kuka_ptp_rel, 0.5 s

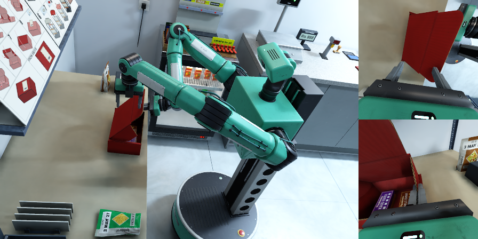R joints 116 35 -136 132 -164 87 127, 598 -211 109, 93 -17 -32, -18 -98 0, 2. L joints 121 -1 -115 57 -47 88 -46, 659 -64 256, -4 -3 -100, -99 12 4, 78. Torso joints 546. Base. Camera 800 865 1052, -29 -69 -66, -96 21 20

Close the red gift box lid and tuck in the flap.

R: PTP_REL {A1 0.01, A2 0.07, A3 -0.03, A4 0.01, A5 -0.05, A6 -0.05, A7 0.01}
R: GRIP(0.3)
L: PTP_REL {A1 -1.46, A2 -3.93, A3 0.17, A4 -5.72, A5 -0.21, A6 3.46, A7 -2.67}
